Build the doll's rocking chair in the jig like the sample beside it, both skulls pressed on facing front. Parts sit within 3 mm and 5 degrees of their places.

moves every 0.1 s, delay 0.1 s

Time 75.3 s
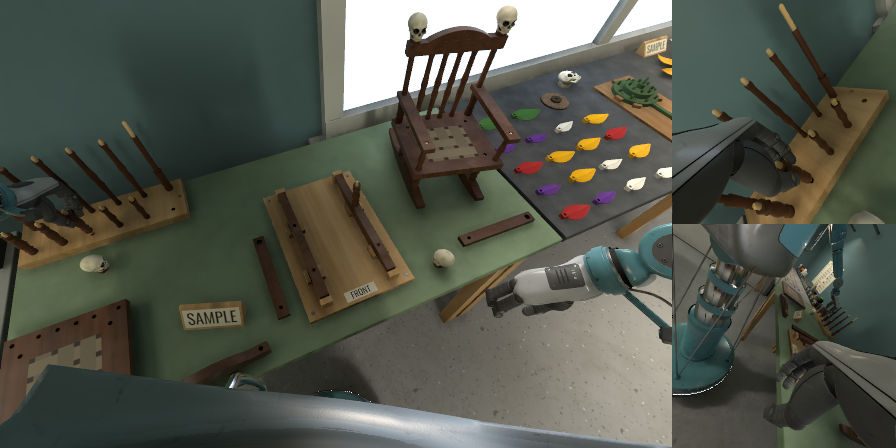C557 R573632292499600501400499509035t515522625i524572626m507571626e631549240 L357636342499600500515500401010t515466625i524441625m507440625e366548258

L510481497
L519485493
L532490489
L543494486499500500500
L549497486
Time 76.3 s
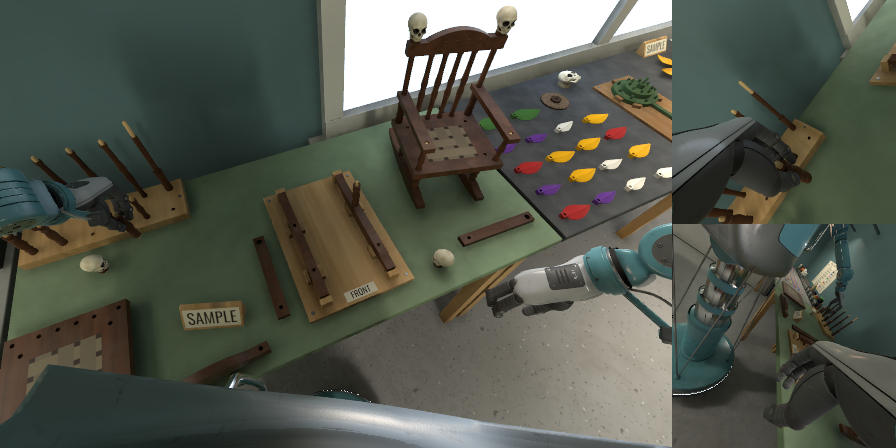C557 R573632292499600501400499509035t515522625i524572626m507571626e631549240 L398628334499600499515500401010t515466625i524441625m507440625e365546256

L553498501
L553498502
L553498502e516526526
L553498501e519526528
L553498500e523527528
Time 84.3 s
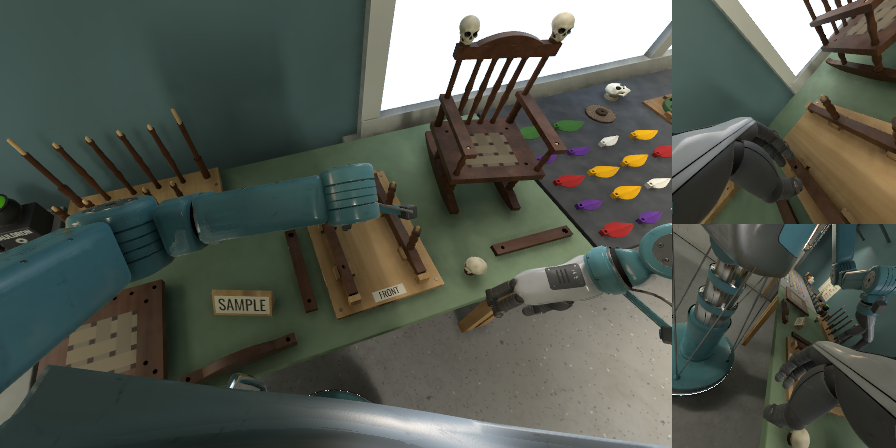C557 R573632292499600501400499509035t515522625i524572626m507571626e631549240 L501626336499600499515499401026t515474625i524432625m507432625e433584298

B487529561
B489525553
B492519541
B495511525
hold
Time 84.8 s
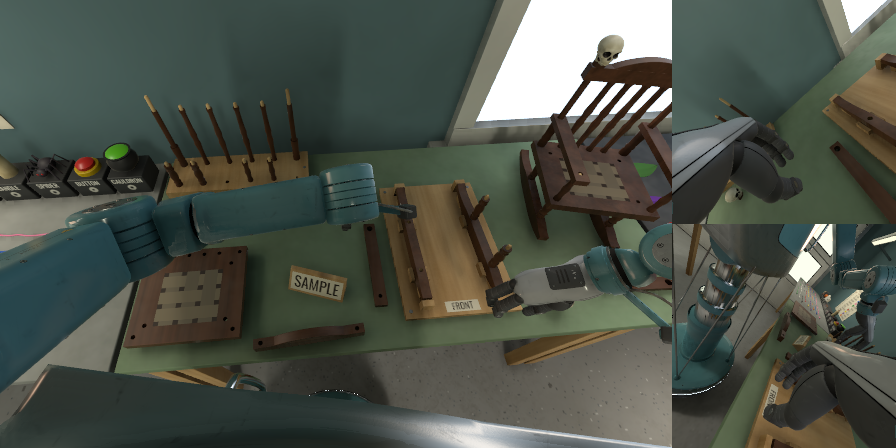C557 R573631292499600501400499509035t515522625i524572626m507571626e632549240 L501626336500600499515499401026t515474625i524432625m507432625e434584298

hold
hold
hold
hold
hold
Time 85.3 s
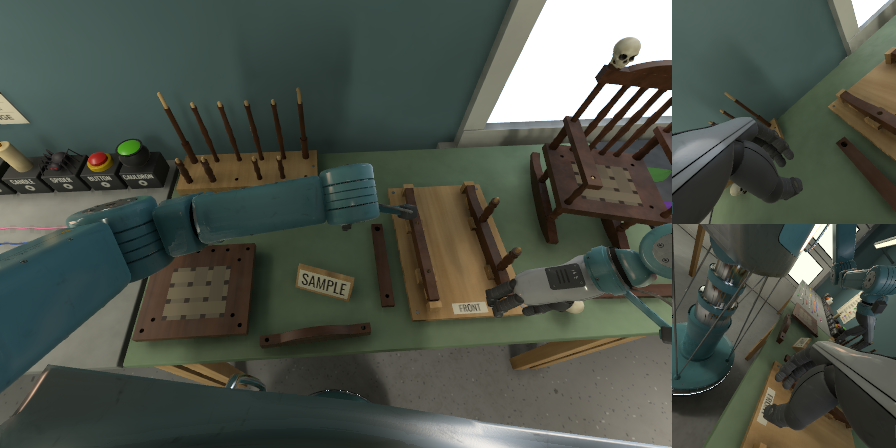C557 R573632292499600501400499509035t515522625i524572626m507571626e631549240 L501626336499600499515499401026t515474625i524432625m507432625e433584298

hold
L490500506500501500500
L479499512500502500500
L470499517500503500500
L463499521500504500500
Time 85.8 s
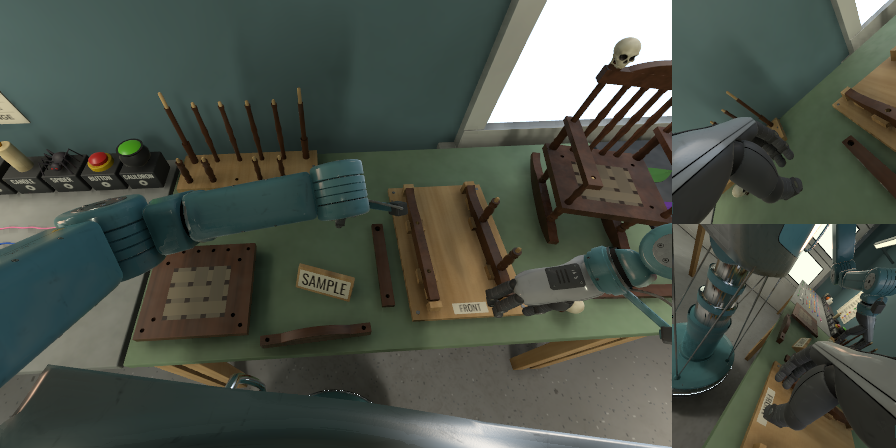C557 R573632292499600501400499509035t515522625i524572626m507571626e631549240 L497626338499600499514499401026t515474625i524432625m507432625e429583298

L458499525500505500500
L455499526500505499500e459485496
L453499527500505499500
L453498527500505500500
L453498527500506500500
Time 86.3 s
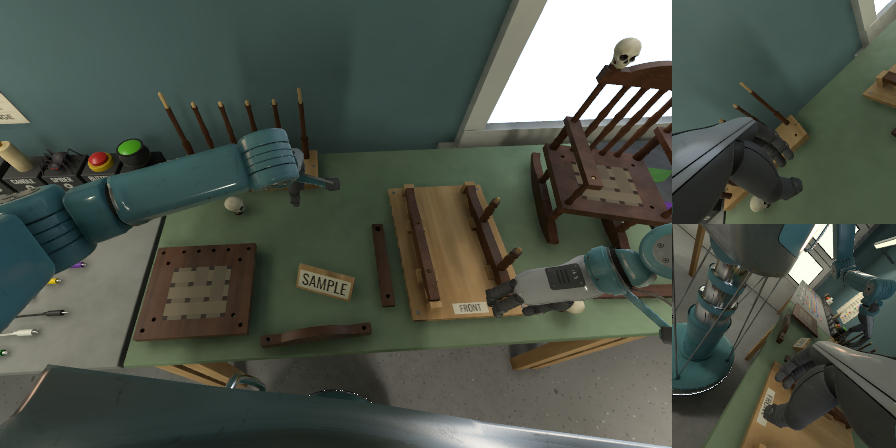C557 R573632292499600501400499509035t515522625i524572626m507571626e631549240 L472625352500600499504499400026t515474625i524432625m507432625e406575295

L453498527501506500500
L453499527501506500500
L453499527500506500500e479484494
L453500527500505500500e482484495
L453500527500505500500
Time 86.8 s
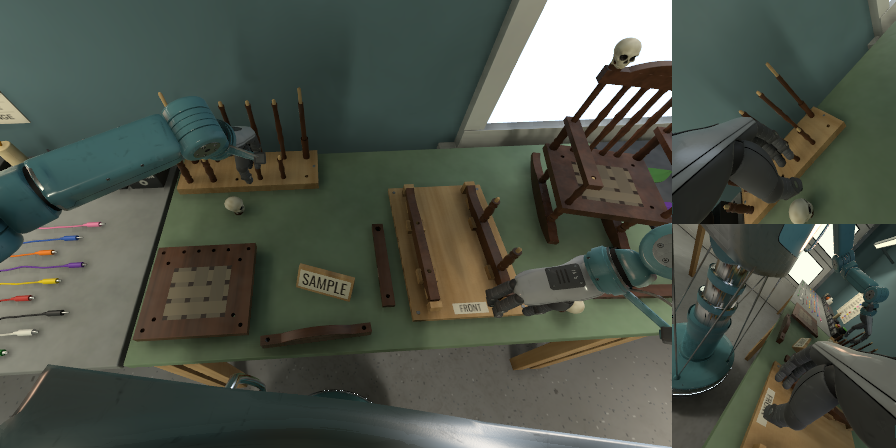C557 R573632292499600501400499509035t515522625i524572626m507571626e631549240 L447624367500600499493499400026t515474625i524432625m507432625e393568291

L454499527500506500500
L454498526501506500500
L458499524501505500500
L463501521501504500500
L476506514500503500500
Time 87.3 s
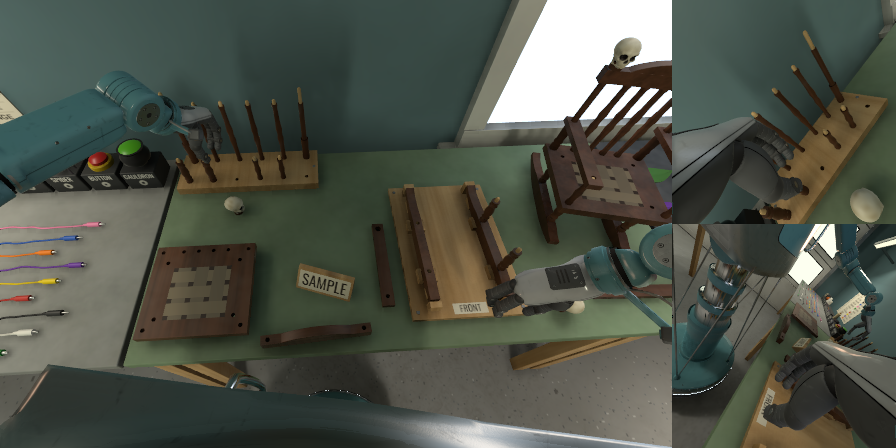C557 R573632292499600501400499509035t515522625i524572626m507571626e631549240 L423624380500600500483500401026t515474625i524432625m507432625e391564291

L487509508500502500500
L495509503
L498508501
hold
L500502500
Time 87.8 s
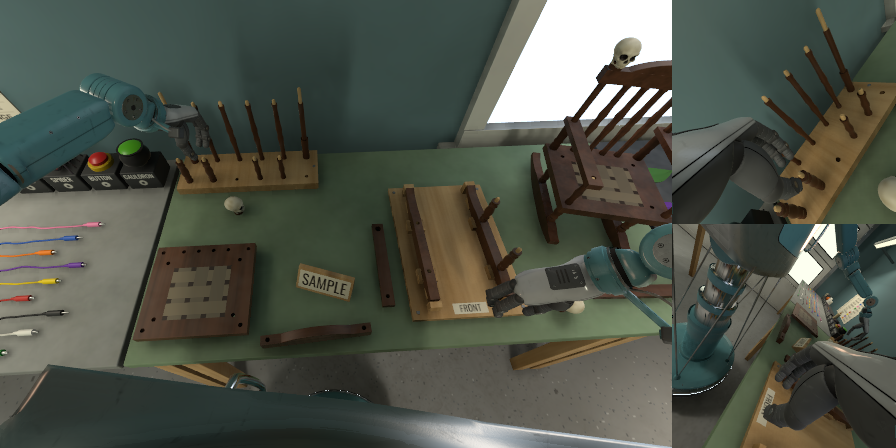C557 R573632292499600501400499509035t515522625i524572626m507571626e631549240 L418628383500600500481500402026t515474625i524432625m507432625e393565292

L500500500500501500500
hold
L500500500
L500501500
L501507500
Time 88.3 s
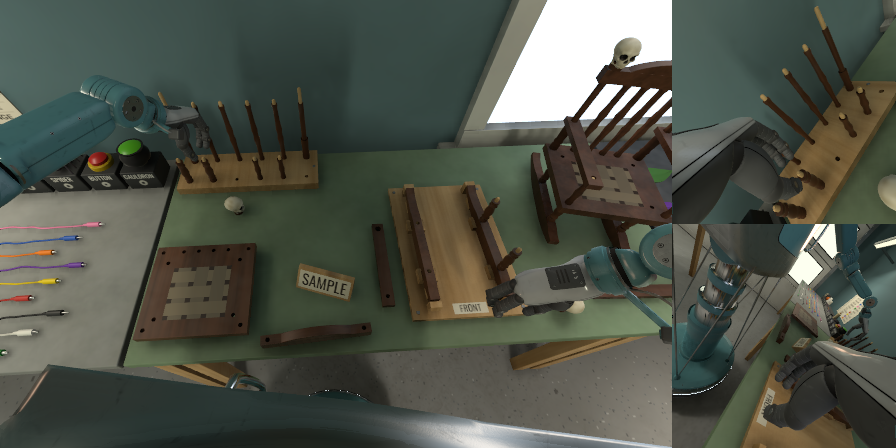C557 R573632292499600501400499509035t515522625i524572626m507571626e631549240 L418628383500600500480500402026t515474625i524432625m507432625e393565292

L501513500
L501519500
L500521500
L500519500
L500516500
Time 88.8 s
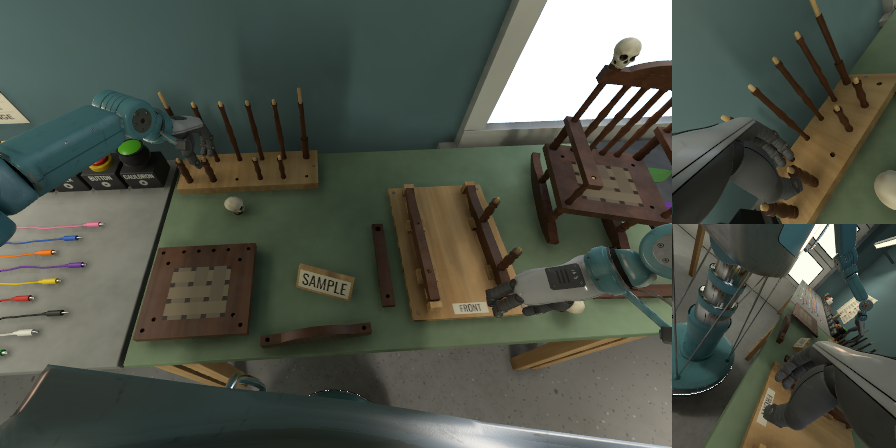C557 R573632292499600501400499509035t515522625i524572626m507571626e631549240 L418636383500600500480500402026t515474625i524432625m507432625e396569293

L500511500
L500508500
hold
hold
hold
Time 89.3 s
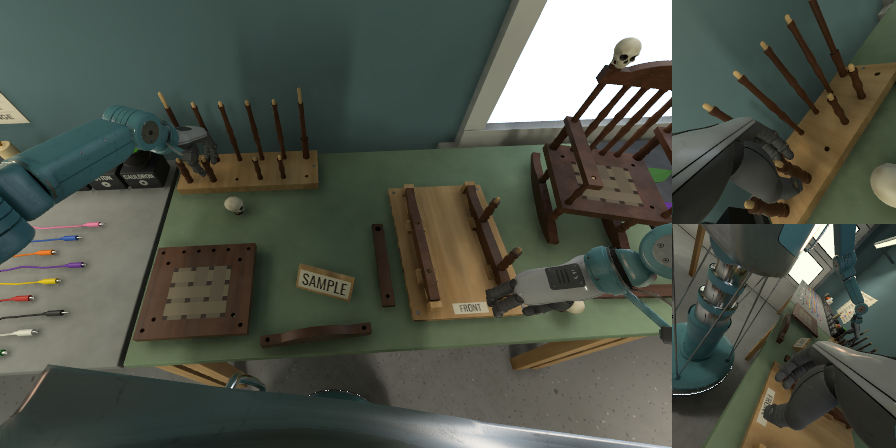C557 R573632292499600501400499509035t515522625i524572626m507571626e631549240 L418641383500600500480500402026t515474625i524432625m507432625e398570293

L500500500t500494500i500505500m500505500
hold
Lt500494500i500505500m500505500
Lt500494500i500505500m500505500
Lt500495500i500505500m500505500
Lt500495500i500505500m500505500
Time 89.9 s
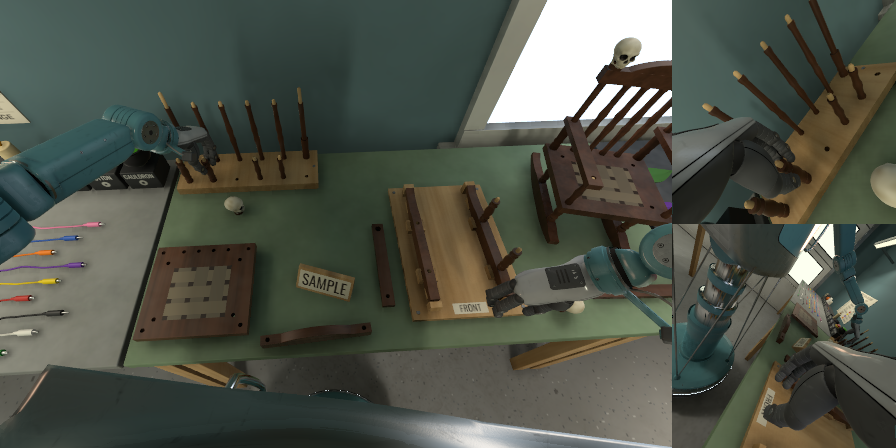C557 R573632292499600501400499509035t515522625i524572626m507571626e631549240 L418641383500600500480500402012t515466625i524439626m507439625e398570293

Lt500499500i499506500m499500500
Lt500496498i499501499m500501499
hold
Lm500502499
hold
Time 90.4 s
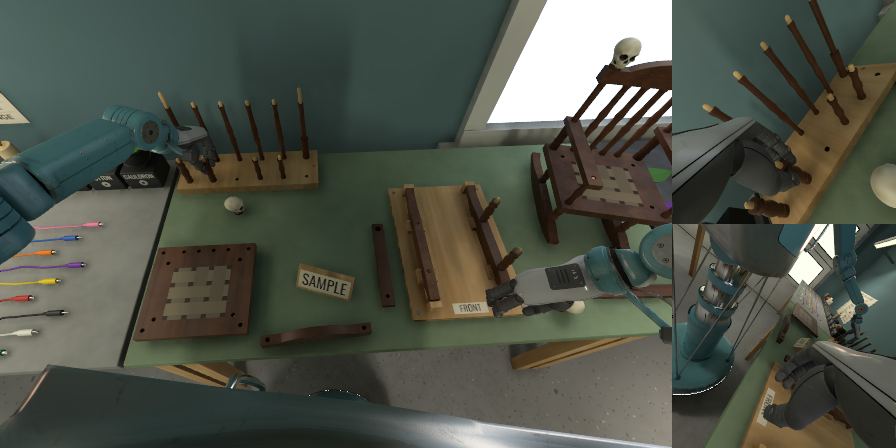C557 R573632292499600501400499509035t515522625i524572626m507571626e631549240 L418641383500600500480500402010t515465624i524441625m507440625e398570293

hold
L500492500
L501484500
L501479500e490488499
L503478499500501501500
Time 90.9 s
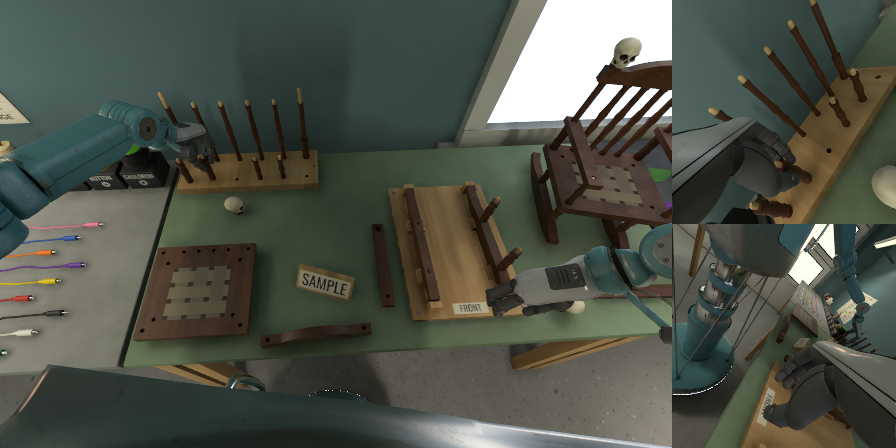C557 R573632292499600501400499509035t515522625i524572626m507571626e631549240 L418637383500600500480500402010t515465624i524440625m506440625e396568293

L509481497500502500500
L519486494500503500500
L532492490500504500500
L543496486500505500500
L550499484499505500500
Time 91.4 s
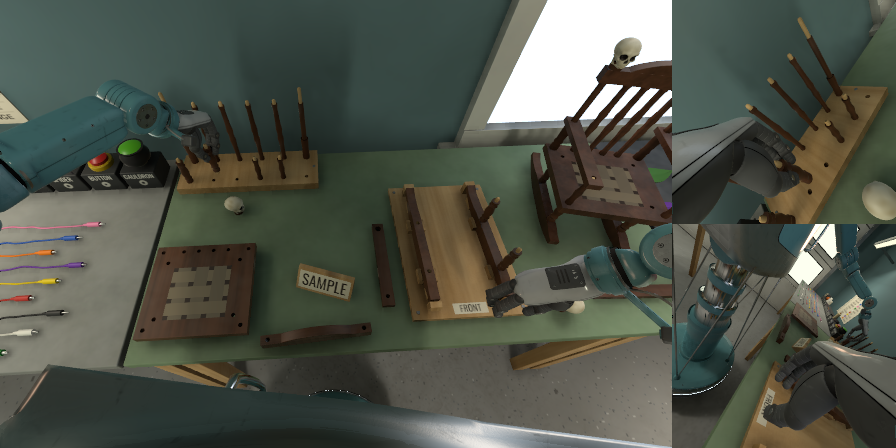C557 R573632292499600501400499509035t515522625i524572626m507571626e631549240 L429629380500600500475500403010t515465624i524440625m506440625e394566292

L551500484499505500500
L551500484500506499500
L551499484500507499500e514505507
L551497485500506500500e517504509
L551497486500506500500e520505510
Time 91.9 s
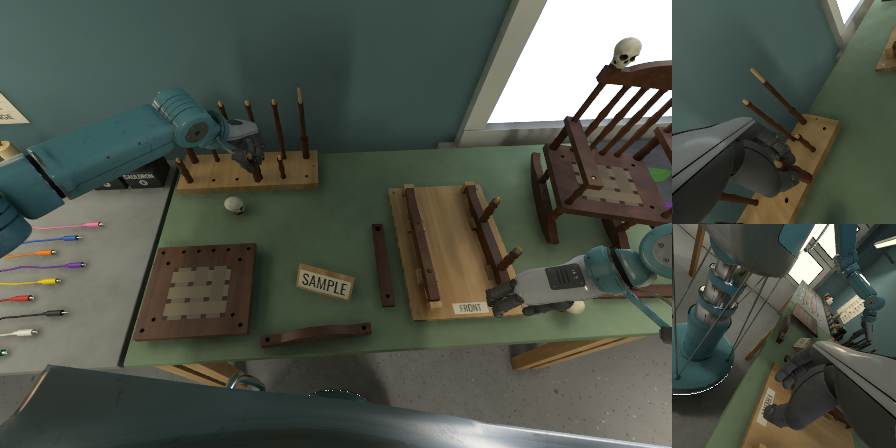C557 R573632292499600501400499509035t515522625i524572626m507571626e631549240 L456628372500600500465500406010t515465624i524440625m506440625e401570295

L552497486500506500500e523506510
L551498485500506500500e525506510
L551498485500506500500e527506510
L551499486500506500500e530506509
L552499486500506500500e532505509
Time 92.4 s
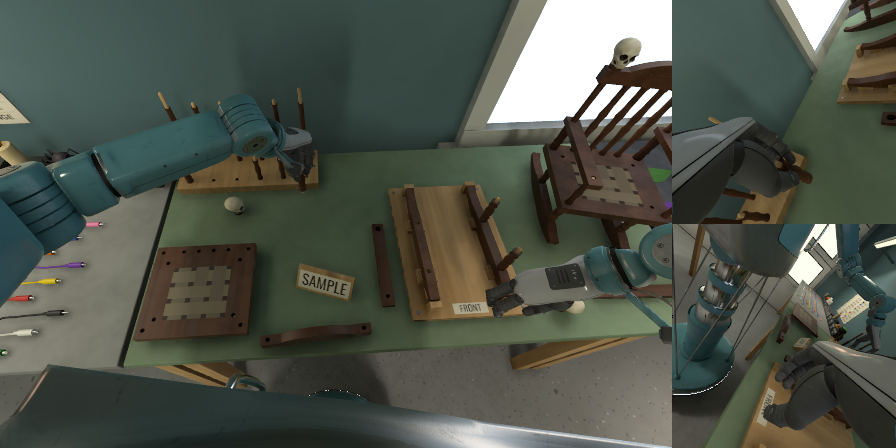C557 R573632292499600501400499509035t515522625i524572626m507571626e631549240 L483627364500600500455500411010t515465624i524440625m506440625e415573301

L552500485500506500500e534504508
L551500486500506500500
L551499486500506499500
L551499485500507499500
L551499485500506500500
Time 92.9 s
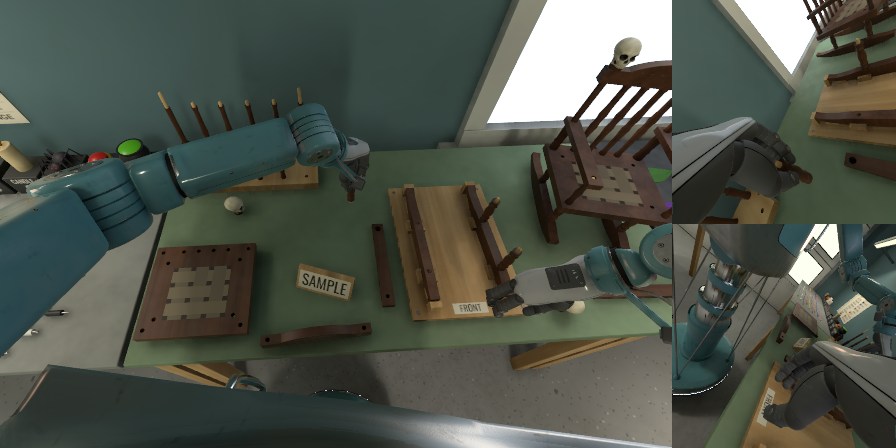C557 R573632292499600501400499509035t515522625i524572626m507571626e631549240 L511627357500600500445500416010t515465624i524440625m506440625e434575304

L551498486500506500500
L551497486500506500500
L548499486500505500500e541492498
L543503488500505500500e537486499
L529507492501504499500e526488499
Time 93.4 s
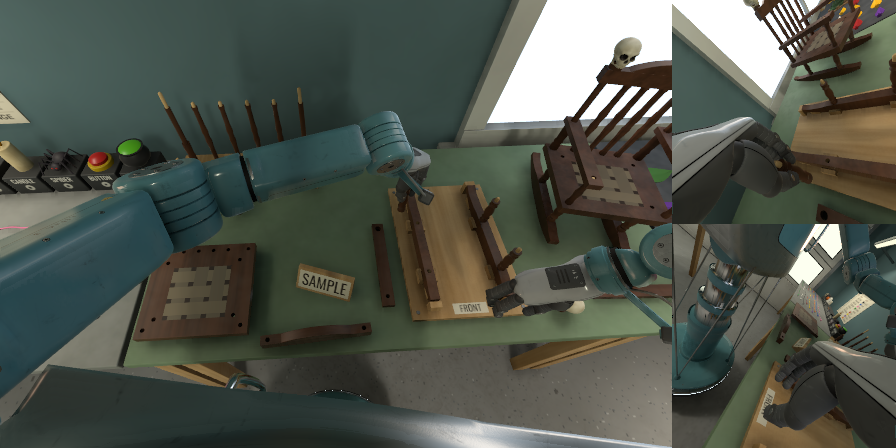C557 R573631292499600501400499509035t515522625i524572626m507571626e631549240 L538626349500600499437499423010t515465624i524440625m506440625e456571303

L515508496501502499500e514494498
L506508498500501500500e507498499
L503507499e504498500
hold
hold
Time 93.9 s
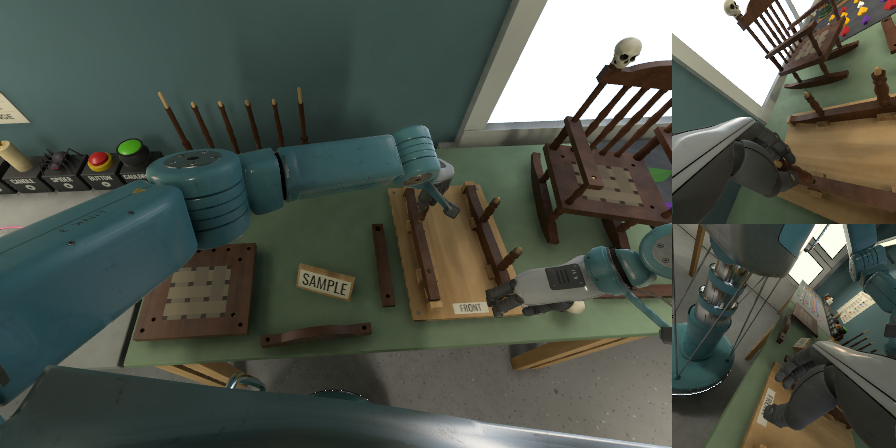C557 R573632292499600501400499509035t515522625i524572626m507571626e631549240 L544630347499600500434500425010t515465624i524440625m506440625e461569303

hold
L499504500503500500500
L499508499506500501500
L499509499505500501500
L500506499
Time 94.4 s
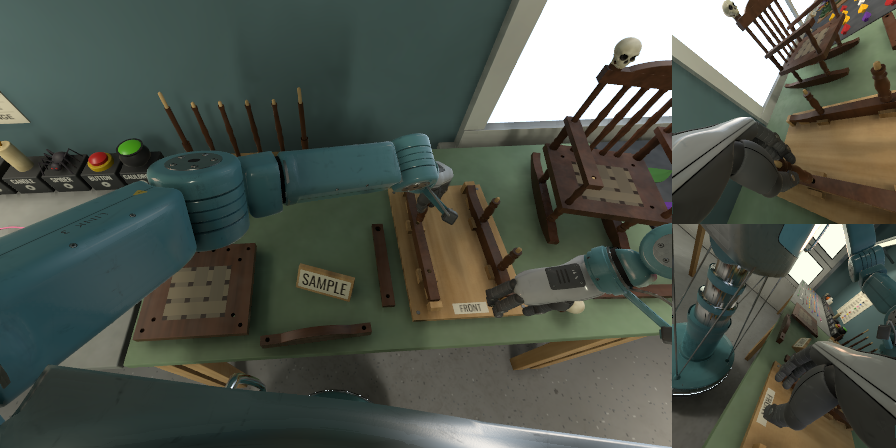C557 R573632292499600501400499509035t515522625i524572626m507571626e631549240 L544632347499600505434503425010t515465624i524440625m506440625e461571302

L500505500
L500506500
L500506500
L500506500
hold
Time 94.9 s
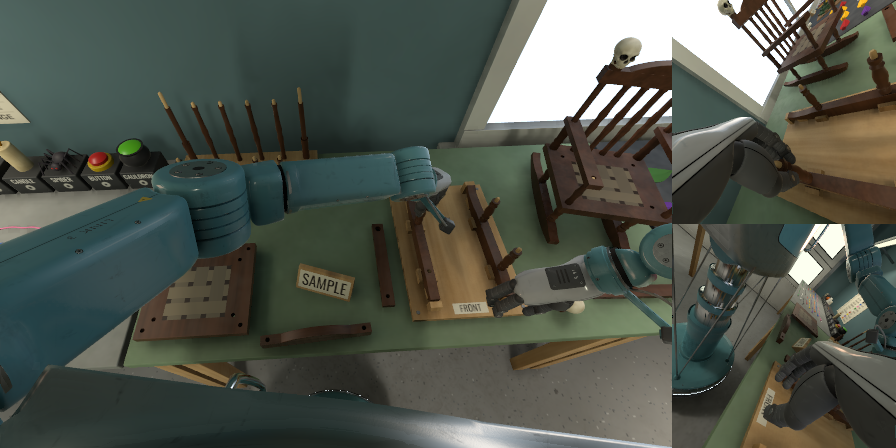C557 R573632292499600501400499509035t515522625i524572626m507571626e631549240 L544635347499600506434504425010t515465624i524440625m506440625e461572301

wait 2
Lt500498500i500501500m500501500
Lt500499500i500501500m500501500
Lt500501500i500499500m500499500
Lt500502500i500498500m500498500
Lt500503500i500497500m500497500
Lt500503500i500497500m500497500
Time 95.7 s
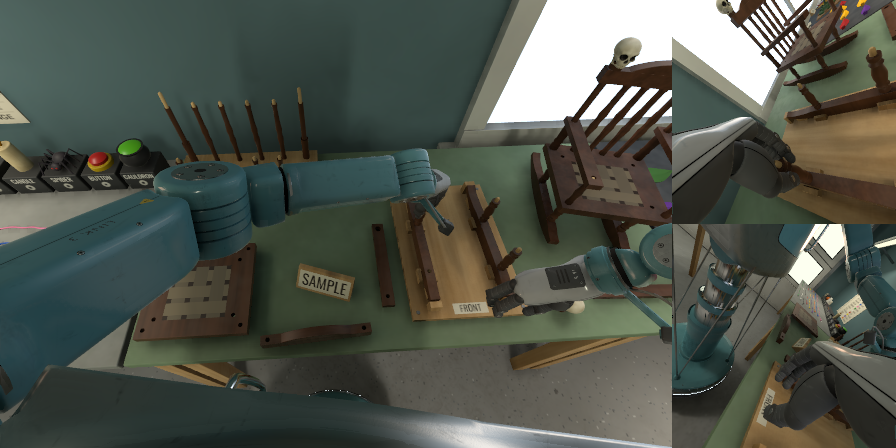C557 R573632292499600501400499509035t515522625i524572626m507571626e631549240 L544636347499600506434504425014t515467624i524439625m506438626e461572301

Lt500507500i500494500m500494500
hold
Lt500505500i500496500
Li500498500
hold
hold
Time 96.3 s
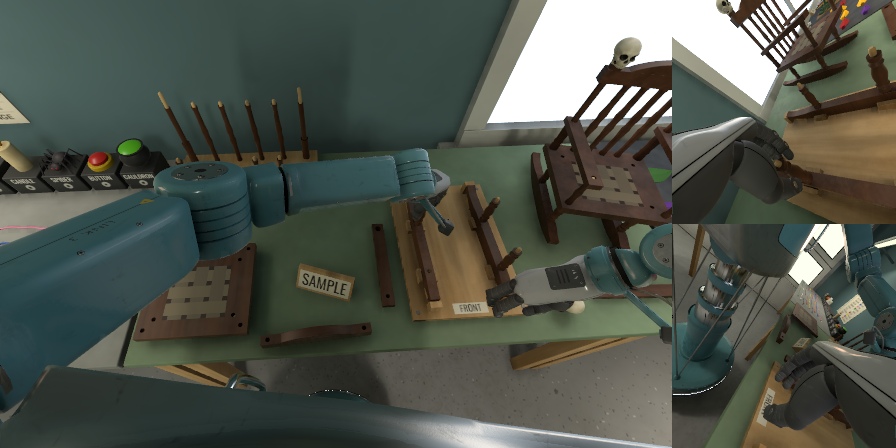C557 R573632292499600501400499509035t515522625i524572626m507571626e631549240 L544636347499600506434504425027t515474624i524432625m506432626e461572301

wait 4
L500499500
L500498500
L500493500
L500487500
L500479500
L499473500
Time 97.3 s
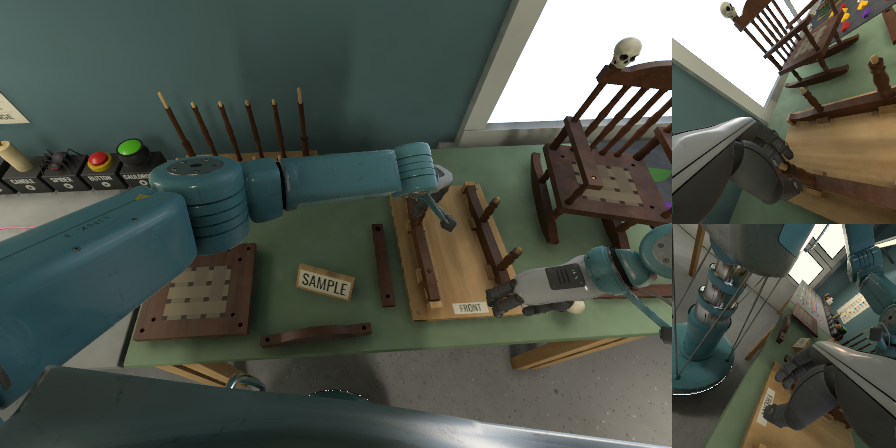C557 R573632292499600501400499509035t515522625i524572626m507571626e631549240 L544632347499600506434504425027t515474624i524432625m506432626e461571302

L496474501500499500500
L490480503499497500500e487490508
L478487506499496500500e478493509
L464493509500494500500e466498508
L453498512500493499500e459501506
